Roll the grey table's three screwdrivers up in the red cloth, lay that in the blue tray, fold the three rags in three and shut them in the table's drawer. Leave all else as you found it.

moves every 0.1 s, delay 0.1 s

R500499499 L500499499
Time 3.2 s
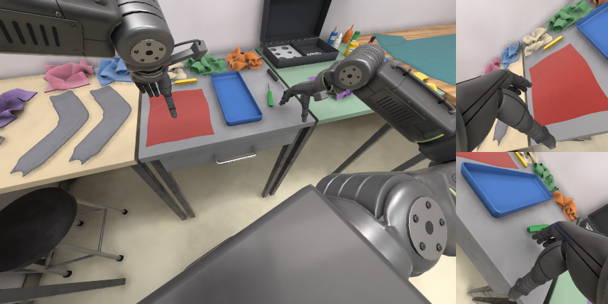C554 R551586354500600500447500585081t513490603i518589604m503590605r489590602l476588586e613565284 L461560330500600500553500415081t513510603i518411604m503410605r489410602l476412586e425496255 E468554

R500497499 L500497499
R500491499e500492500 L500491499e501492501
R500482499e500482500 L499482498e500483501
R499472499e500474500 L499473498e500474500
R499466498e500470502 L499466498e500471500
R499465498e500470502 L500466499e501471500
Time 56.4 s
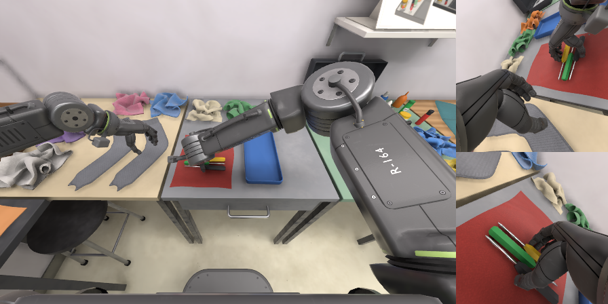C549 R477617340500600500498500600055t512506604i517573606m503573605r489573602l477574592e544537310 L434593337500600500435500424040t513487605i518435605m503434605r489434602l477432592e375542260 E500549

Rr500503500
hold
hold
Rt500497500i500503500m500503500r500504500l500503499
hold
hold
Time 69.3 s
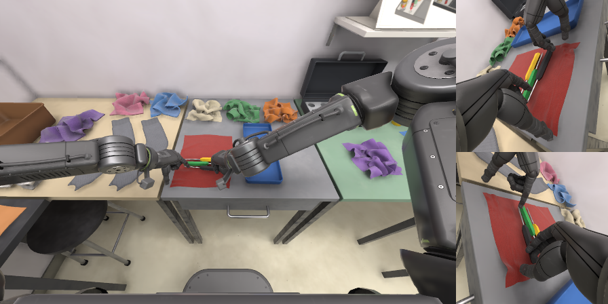C549 R493610323499600502437498578020t512523604i518555606m504555606r489556602l477557591e573527304 L457610323502600502434502425054t513505605i514414605m505463571r492468568l482467569e379544269 E500549

Lt500502499m500500496r500500498l500499495
Lr500500496l500499496
Rt500499500i500501500m500500499
Rt500493501i499509501m500494495r501497498 Lr500500498
Rt500481502i498521502m501484482r501485488l502491497 Lr500500499
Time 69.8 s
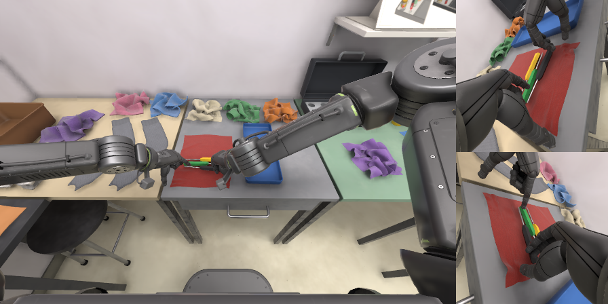C549 R493610323499600502437498578020t512523604i518556606m504555605r489556602l477557591e573527304 L457610323502600502434502425060t512510603i513411604m505463563r492467556l482467551e379544269 E500549

Rt500472500i496529499m501481467r502479473l505479485
Rt501473498i496525497m500488465r502482464l506475469
Ri499515496m500497477r502491468l504485466
Ri498506498m501500491r500499479l501496474
Rm501500495l500500489
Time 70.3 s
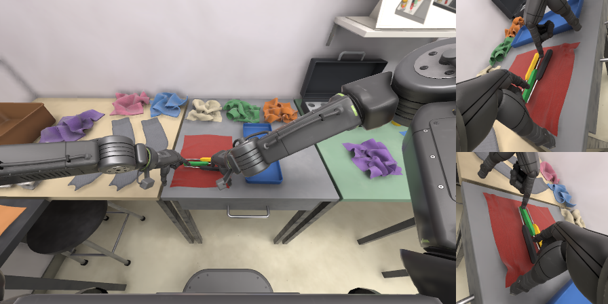C549 R493610323499600502437498578056t513493604i514586605m504537567r492533566l483532564e573527304 L457610323502600502434502425061t512510603i513411604m505463563r492467555l482467550e379544269 E500549

Rr500501497
Rt500502500i499499500r500500498l500500498 Lt500497501i500503501
R501500499t500502501r500500499 L501500499
R501501499t500505501 L501501499t500495501i500505501
Ri500496501l500500499 Lt500496501
R501502499t500504501i500495501 L501502499t500496501i500504501
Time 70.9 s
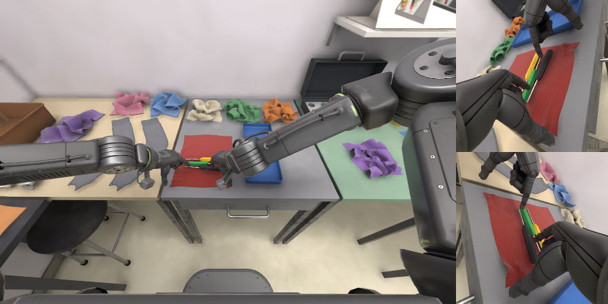C549 R493610322499600502437498578057t513492604i512586604m505537562r492534556l482533551e573527304 L457610323502600502434502425056t512507604i513414605m505463563r492467555l482467550e379544269 E500549

Rt500505501i500493502 Lt500494501i500505501
R501502499t500517502i501482502m500500498r500500498l500500498 L500502499t500483502i500517502m500500498r500499498l500500498
Rt500503500i500497500m500500501r500501500l501500500 Lt500497500i500504500m500501500r500499500l501500500
R501502499t500500499m500500501r500500501 L500502499t500499499i500501499r500500501
Rt500496498i500505498m500500501r500500501l500500501 Lt500503499i500497499m500500501l500500501
